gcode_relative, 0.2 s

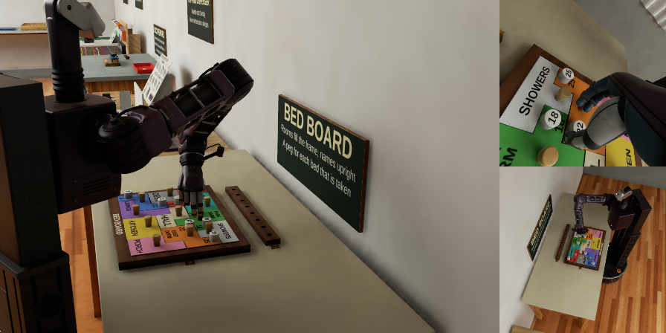R 356 -49 75, 2 0 -100, -69 -72 -1, 37, tips 13 15 105, 20 64 105, 5 64 105, -8 34 56, -18 33 50. Base. Camera -529 -1068 641, 69 65 -32, 68 -73 0

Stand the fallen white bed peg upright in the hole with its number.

G91 G1 X3.0 Y-1.1 Z-0.1 A0.2 B0.0 C-6.2 S36.7
